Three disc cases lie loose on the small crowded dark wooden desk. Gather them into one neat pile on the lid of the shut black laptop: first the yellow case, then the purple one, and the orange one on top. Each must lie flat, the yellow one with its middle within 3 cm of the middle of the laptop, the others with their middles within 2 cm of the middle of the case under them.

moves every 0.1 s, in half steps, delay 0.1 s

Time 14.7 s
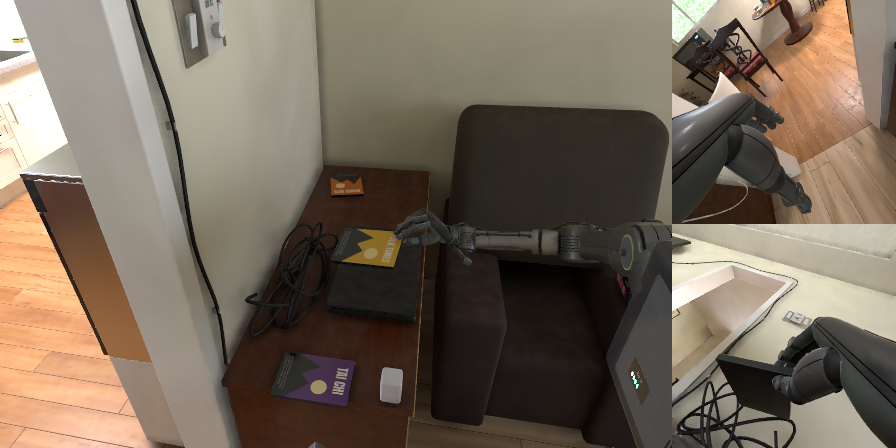C534 R540695526404516477487402485008t519546647i527571649m509571649r488551567l474549561e665692507 L458693322500600500598500480114t518513647i525376648m505375649r485375645l467377622e532699282

R466436609501530487500
R460436608504530488500t503534483r500500499
R455438607505532487500
R452438606506534488500
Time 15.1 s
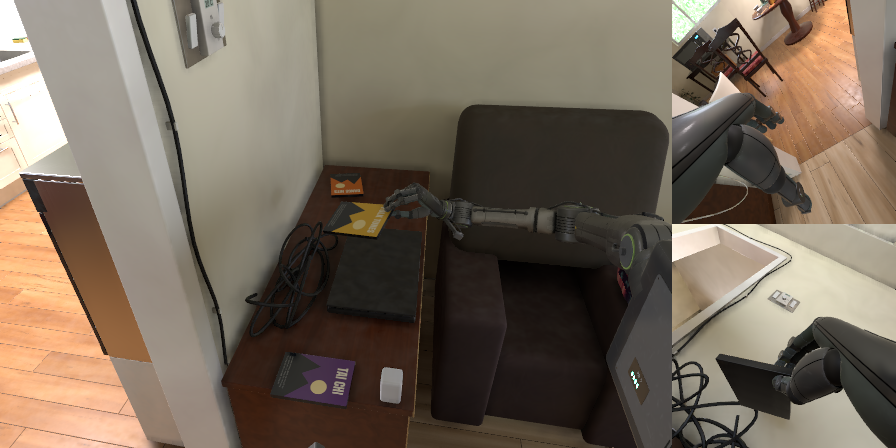C534 R534684547403525493476404487008t519546647i527571649m509571649r488551567l474549561e661681514 L458693322500600500598500480114t518513647i525376648m505375649r485375645l467377622e532699282

R452440606508536490500
R451440605508536490500
R451438605507538493500
R452436603507538493500
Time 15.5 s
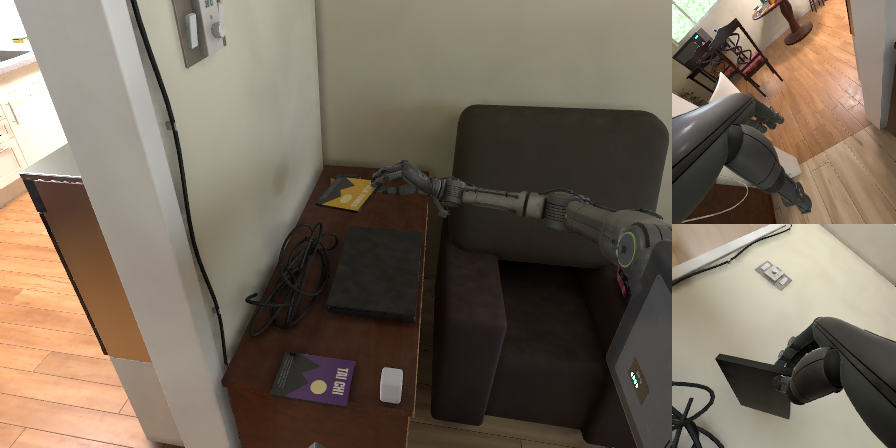C534 R526674567406531513467406489008t519546647i527571649m509571649r488551566l474549560e653673519 L458693322500600500598500480114t518513647i525376648m505375649r485375645l467377622e532699282

R454438602507540493500
R454436602505540494500
R456434601504544495500
R457432600504546495500
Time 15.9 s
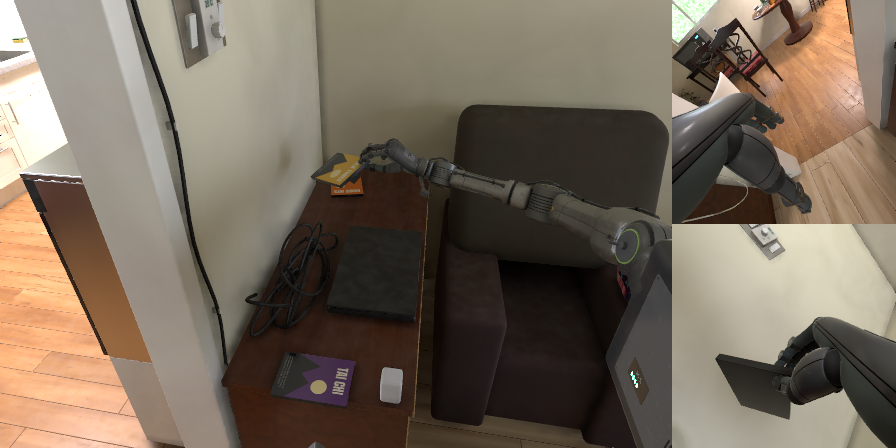C534 R517664586413535534461408494008t519546647i527571649m509571649r488551566l474549560e641669521 L458693322500600500598500480114t518513647i525376648m505375649r485375645l467377622e532699282

R458432597501548494500
R460430593501548494500
R462428585498548494500
R463428577497548495500
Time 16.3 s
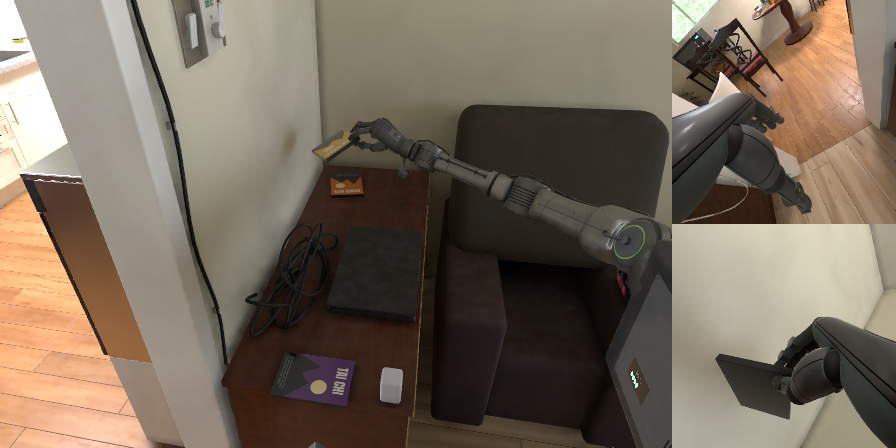C534 R511652606426537556457410504008t519546647i527571649m509571649r488551566l474549560e625664520 L458693322500600500598500480114t518513647i525376648m505375649r485375645l467377622e532699282

R462426565495548493500
R460426552494548495500
R462422536494546495500
R467424523494542495500
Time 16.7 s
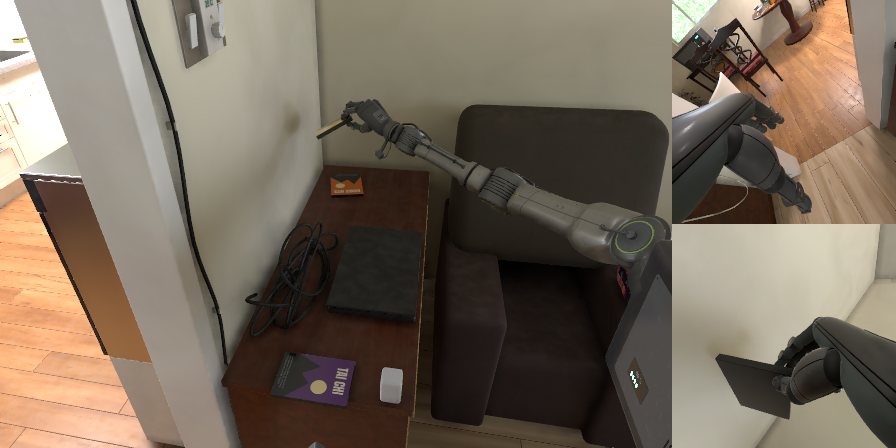C534 R505641619446542573457412519008t519546647i527571649m509571649r488551566l474549560e606655518 L458693322500600500598500480114t518513647i525376648m505375649r485375645l467377622e532699282

R478432508495532496500
R486450497498524497500
R495470493499514498500
Rt503533484m498480490
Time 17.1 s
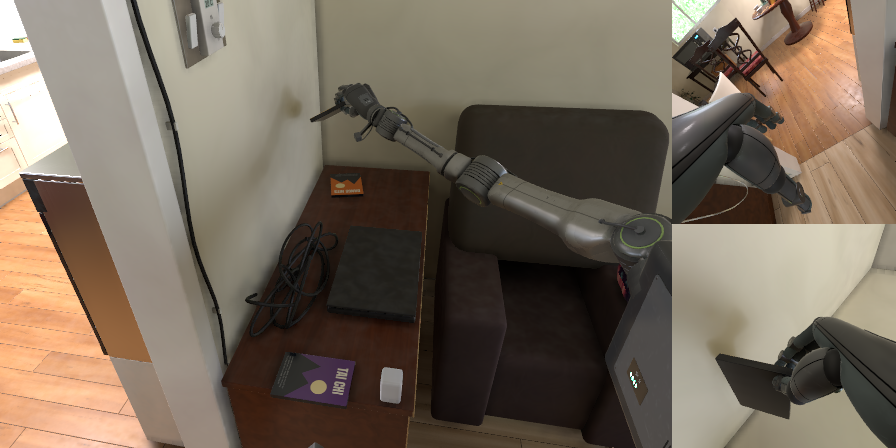C534 R501630624463546581460414531008t519546647i527571649m509571649r488551566l474549560e591644513 L458693322500600500598500480114t518513647i525376648m505375649r485375645l467377622e532699282

R504492492
hold
R505494494502500499500
hold
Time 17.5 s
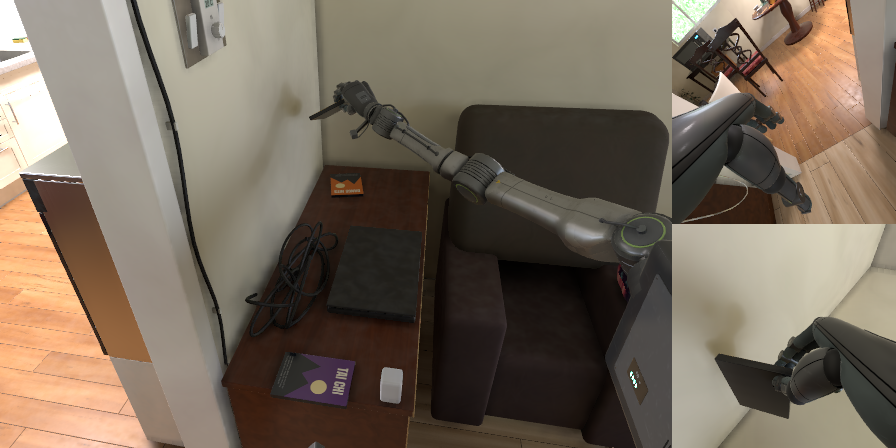C534 R500629624466546582461414532008t519546647i527571649m510571649r488551566l474549560e589643512 L458693322500600500598500480114t518513647i525376648m505375649r485375645l467377622e532699282

hold
hold
R506498491m496479489 L502502499
R506504491e495510496 L502510499e499510506
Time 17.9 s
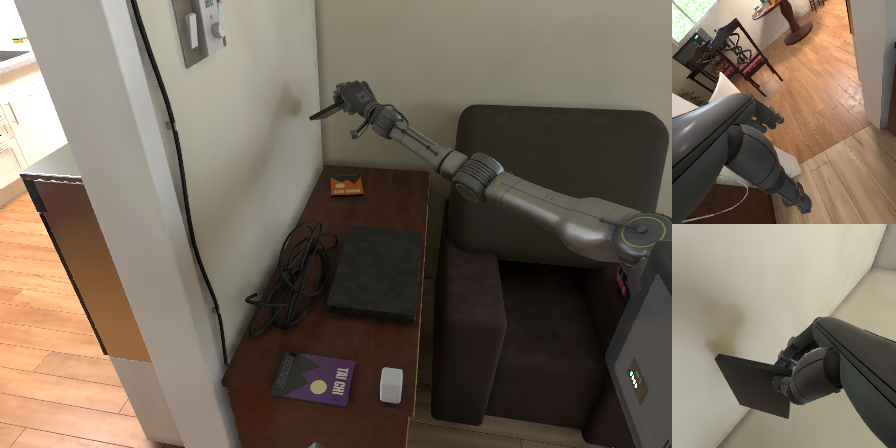C534 R500629624466546582460414532008t519546647i527571649m510571649r488551566l474549560e589642512 L458693322500600500598500480114t518513647i525376648m505375649r485375645l467377622e532699282

R507516493e493520497 L503520498e498522504
R505526494m499482490e492528496 L502530496e498532504
R504536495e492536496 L501538497e498540504
R505542494e492544496 L501546497e499546503
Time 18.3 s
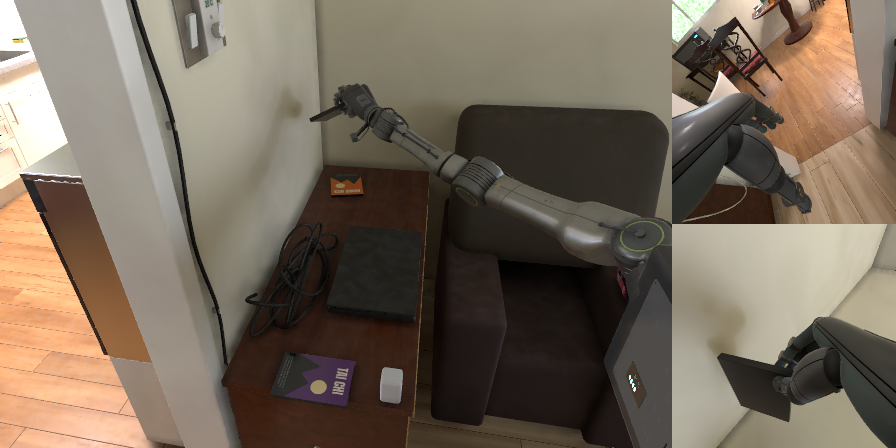C534 R500632624466546582460414532008t518546647i526571649m506570649r488551566l474549560e589646512 L459696322500600500598500480114t518513647i525376648m505375649r485375645l467377622e533702282

R505552494i498477490m501483491e492552496 L502554499e502554503
R505556494e495556496 L503560498e503558505
R505554494e492554496 L503558498e503558505
R505552494i497479491e495554496 L502556496e502556503
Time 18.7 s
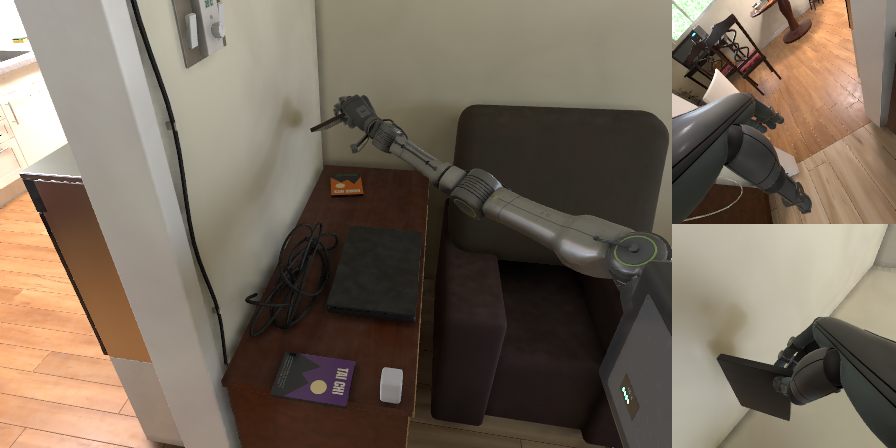C534 R500642624466546582460414532008t518545647i528571649m505570649r488551566l474549560e589655512 L458705322500600500598500480114t518513647i525376648m505375649r485375645l467377622e533711282

R505548494e493550497 L501552497e501552504
R505544494e493548497 L501548497e498550504
R505546494e493550497 L502552499e501552504
R505544494e493550497 L503550498e499552503
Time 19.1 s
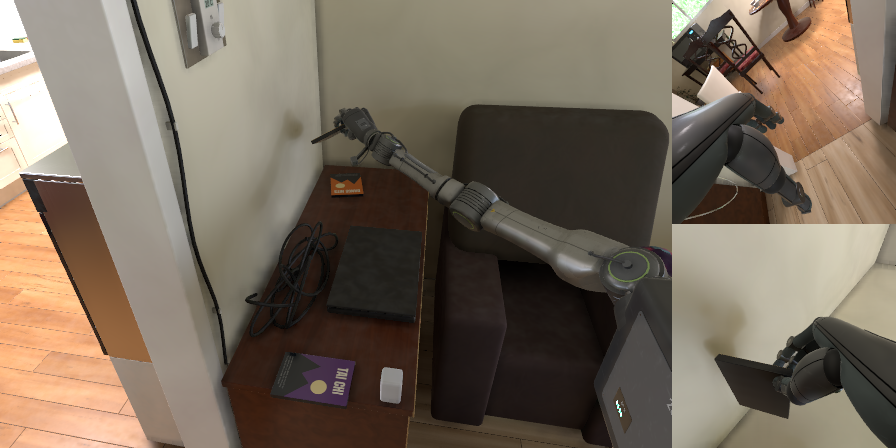C534 R500652624466546582460414532008t518545647i529570649m505570649r488551566l474549560e589664512 L458715322500600500598500480114t518513647i525376648m505375649r485375645l467377622e533721282

R505546494e495550496 L503552498e501552504
R505544494e493548497 L502548499e499550503
R505542494e493548497 L501546497e498548504
R505546494e493550497 L501548497e498550504
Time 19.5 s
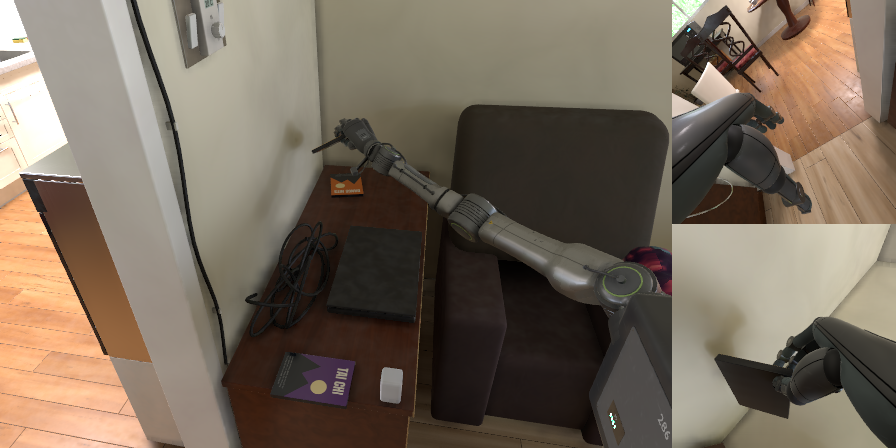C534 R500661624466546582460414532008t518545647i529570649m505570649r488551566l474549560e589674512 L459725322500600500598500480114t518513647i525376648m505375649r485375645l467377622e533730282

R505546494e493550497 L501548497e498550504
R505548494e495550496 L502552499e501552504
R505546494e493548497 L502550499e501550504
R505544494e493548497 L503548498e499550503
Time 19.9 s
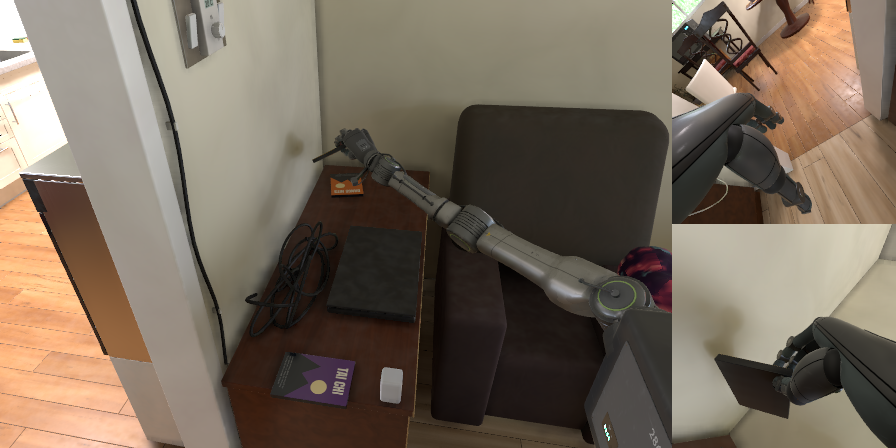C534 R500670624466546582460414532008t518545647i529570649m505570649r488551566l474549560e589683512 L458734322500600500598500480114t518513647i525376648m505375649r485375645l467377622e533739282

R504544492e493548497 L503548498e499550503
R504542492e493548497 L502548496e499550503
R504542495e492546496 L501546497e498548504
R504542495e492546496 L501546497e498550504
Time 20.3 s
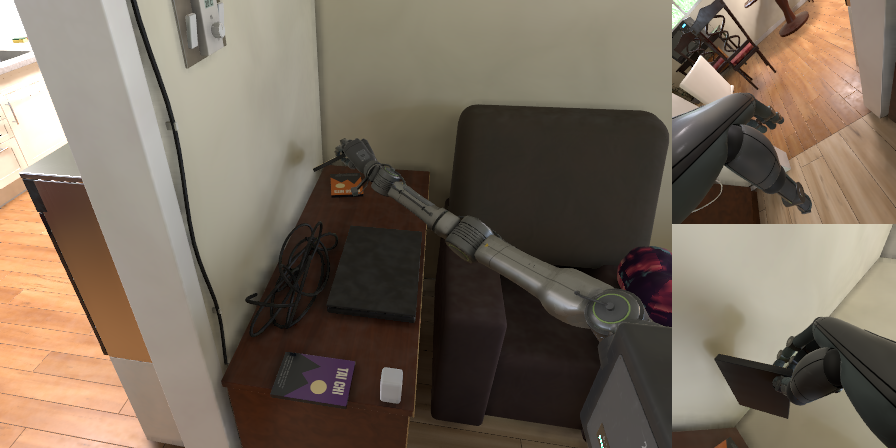C534 R500679623466546582460414532008t518545647i529570649m505570649r488551566l474549560e589692512 L459742322500600500598500480114t518513647i525376648m505375649r485375645l467377622e533748282

R504548495e493550497 L502550499e499552503
R505546494e495552496 L502550499e501552504
R505546494t502534485i495478491m501482491e496550498 L502550499e499550503
R505544494e495548496 L502548499e499550503
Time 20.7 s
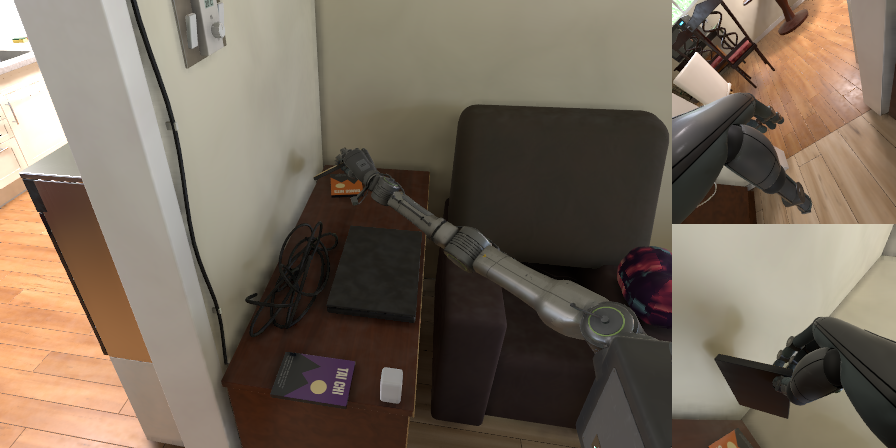C534 R500688624466546582460414532008t518545647i529570649m505570649r488551566l474549560e589700512 L459751322500600500598500480114t518513647i525376648m505375649r485375645l467377622e533757282

R505542494e495548496 L502548499e499550503
R504544495e493548497 L502548499e499550503
R504544495e493548497 L501548497e499550503
R504544495e493548497 L501546497e499548503
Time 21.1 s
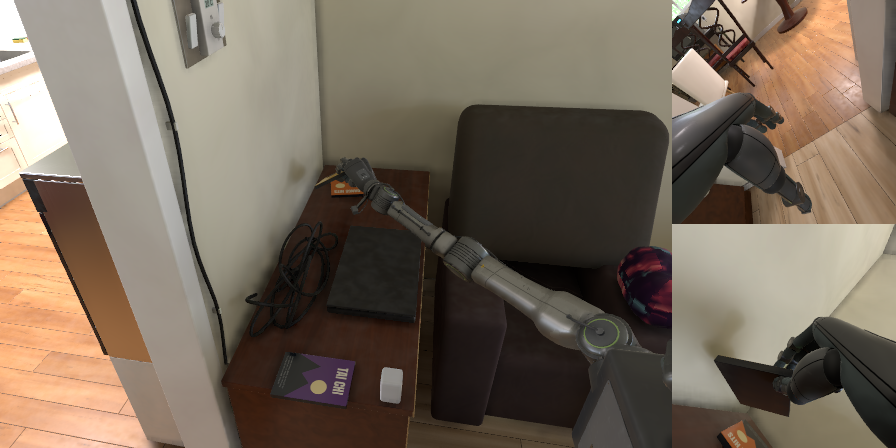C534 R500696623466546582460414532008t517545648i527570649m506570649r488551566l474549560e589709512 L459760322500600500598500480114t518513647i525376648m505375649r485375645l467377622e533766282

R505540494e495546496 L501542497e497546502
R505532494e493542497 L502536499e494542502
R507522495e493532497 L502526499e494534502
R504512495 L502516499e497522502
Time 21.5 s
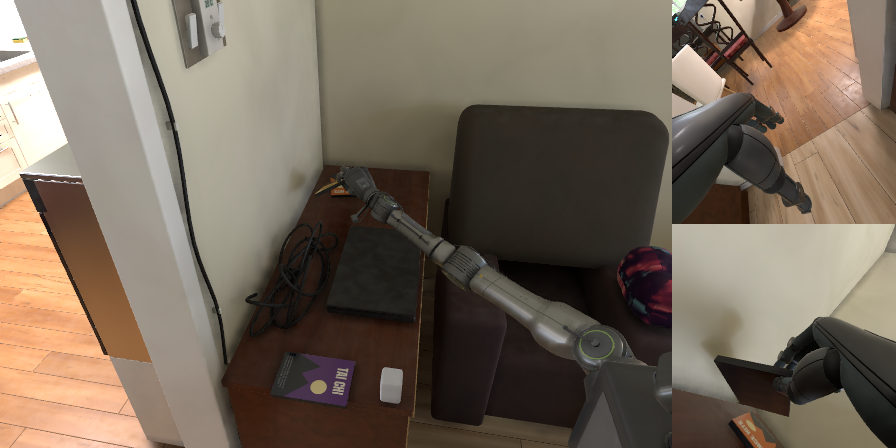C534 R500705623466546582460414532008t517545648i527570649m506570649r488551566l474549560e589718512 L458768322500600500598500480114t518513647i525376648m505375649r485375645l467377622e533774282

hold
hold
hold
R505498497
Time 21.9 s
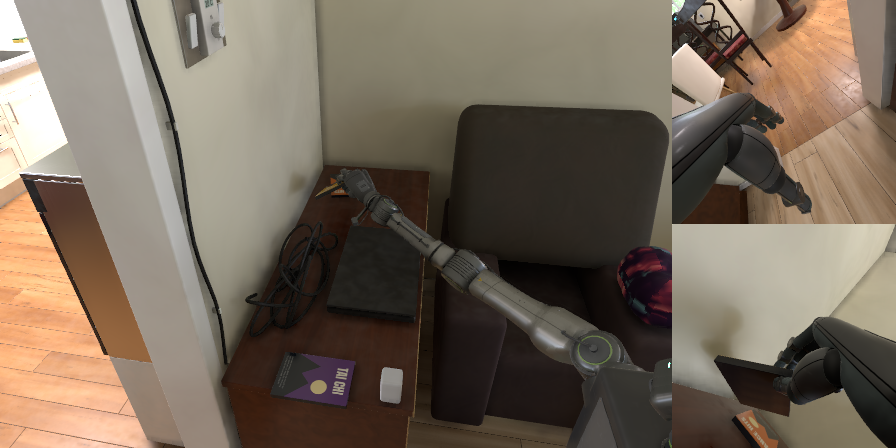C534 R500706623466546582460414532008t517545648i527570649m506570649r488551566l474549560e588720512 L459770322500600500598500480114t518513647i525376648m505375649r485375645l467377622e532776282

R506502498
R507506500
R508510502499500503500
R509512503
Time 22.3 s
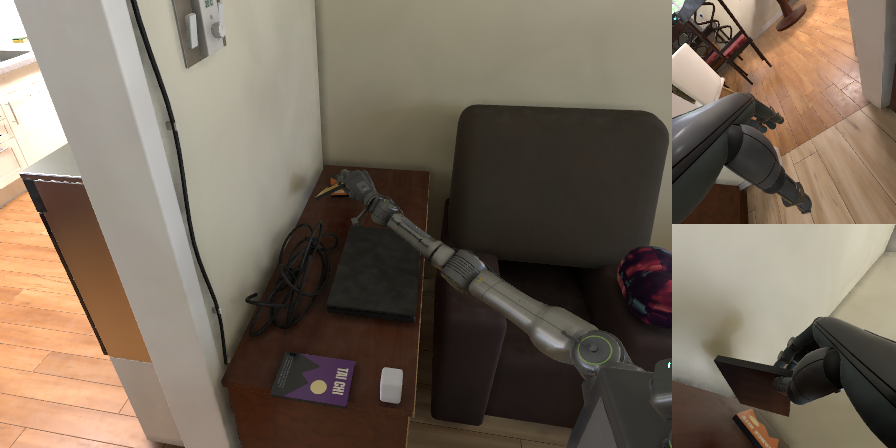C534 R501708624466546582460414532008t517545648i527570649m506570649r488551566l474549560e588720512 L459770322500600500598500480114t518513647i525376648m505375649r485375645l467377622e532776282

R509516503499500503500
R508516502499500503500
R508520502t504535484i497478490
R507518500498498501500
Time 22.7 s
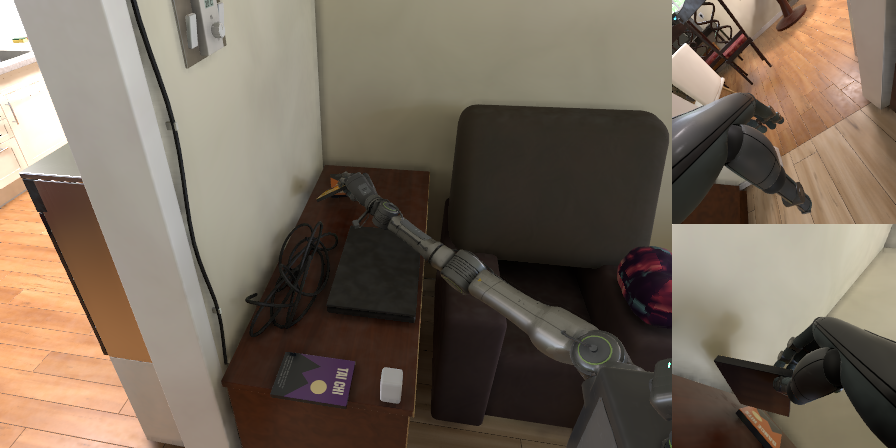C534 R502711626465546582462414533008t517545648i527570649m506570649r488551566l474549560e588720511 L459770322500600500598500480114t518513647i525376648m505375649r485375645l467377622e532777282

R510518498496498498500
R512516496495498496500
R514516495497500495500
R512516496497500495500
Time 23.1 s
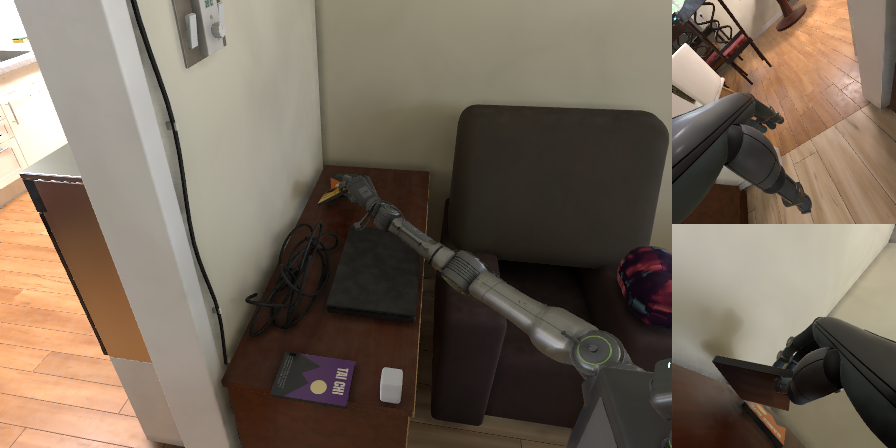C534 R502715626465549580461415534008t517544648i529569649m506570649r488551566l474549560e589721512 L459770322500600500598500480114t518513647i525376648m505375649r485375645l467377622e532777282

R512514496495498496500
R510508498495498496500
R510506498t505537482i496481491
R508502494498500497500
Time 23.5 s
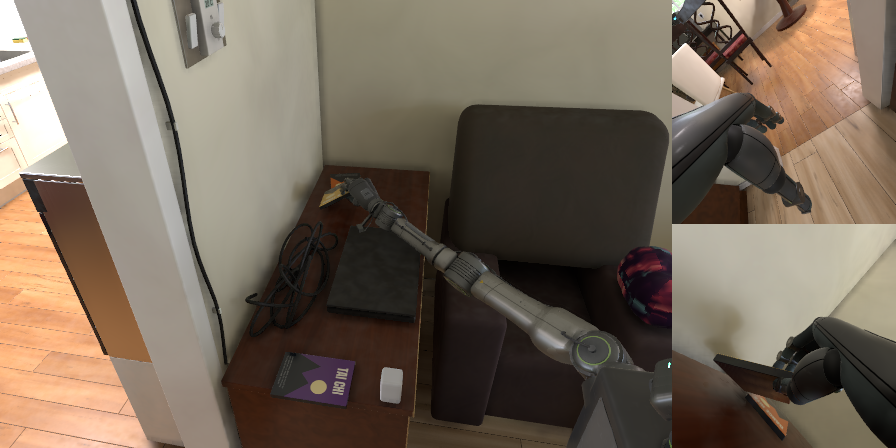C534 R504718626465551579458417536008t517543648i529568648m506570648r488551566l474549560e591723512 L459770322500600500598500480114t518513647i525376648m505375649r485375645l467377622e532777282

R510498493
R512492492497500499500
R516492491
R520492491
